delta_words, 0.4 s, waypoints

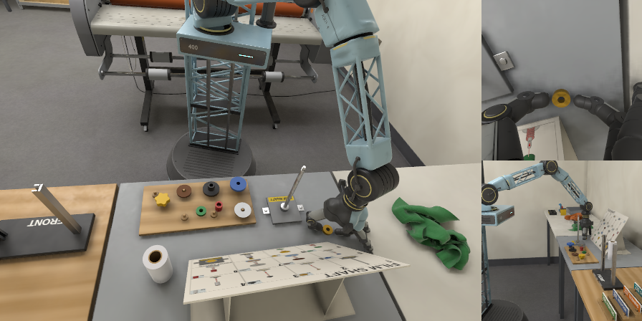R 359 697 334, 0 100 0, 98 0 -20, 40, tips 0 -33 158, 30 125 157, 0 30 159, -30 124 157. Base. Camera 701, 8 75 65, 99 -11 0

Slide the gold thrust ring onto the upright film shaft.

R left 1 up 6 tipaway 0 close 8t500505501i500500500m500496501r500501500 B500500500
